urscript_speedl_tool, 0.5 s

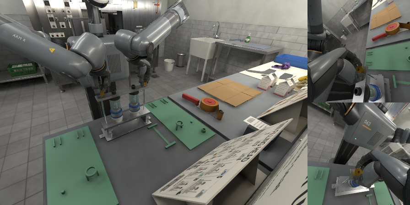R -212 284 502, -7 100 1, -9 -2 100, 22, tips 17 28 123, 25 67 124, 6 66 124, -13 42 57. L -39 284 619, -1 100 1, -37 0 -93, 22, tips 18 -28 123, 25 -67 124, 6 -66 124, -13 -42 56. Base. Camera 527, 2 55 84, 100 -4 0

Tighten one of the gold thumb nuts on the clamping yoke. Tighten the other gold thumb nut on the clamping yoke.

speedl(in_tool([0.000, -0.002, 0.000, -0.11, -0.04, 2.15]), a=5) # right
rq_move(203) # right
set_thumb([-0.003, -0.021, 0.005]) # right
set_index([0.001, 0.011, 0.002]) # right
set_middle([0.000, 0.009, 0.004]) # right
set_ring([0.000, 0.000, 0.000]) # right
speedl(in_tool([0.001, -0.001, 0.001, 0.01, -0.01, 2.15]), a=5) # left
rq_move(203) # left
set_thumb([0.001, 0.021, 0.006]) # left
set_index([0.000, -0.012, 0.002]) # left
set_middle([0.000, -0.011, 0.004]) # left
set_ring([0.000, 0.000, 0.000]) # left
set_base([0.000, 0.000, 0.000])
